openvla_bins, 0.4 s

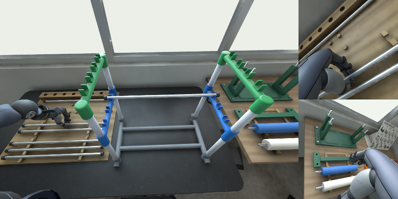R 470 20 338, 0 66 75, 56 -62 55, 96, tips 15 -12 123, 21 106 124, 4 106 125, -13 107 122, -28 104 102. L -439 128 655, 1 80 60, 3 60 -80, 7, tips 15 -37 124, 24 -59 125, 7 -59 125, -10 -40 63, -22 -40 57. Base. Head 6 49. Camera 610, 0 -66 -75

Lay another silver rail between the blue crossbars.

128 128 128 128 128 128 255 128 128 128 128 128 128 128 128 128 128 128 128 128 128 128 128 101 97 130 126 129 0 128 128 128 128 129 128 128 129 128 128 128 126 128 127 126 128 128 128 128 128
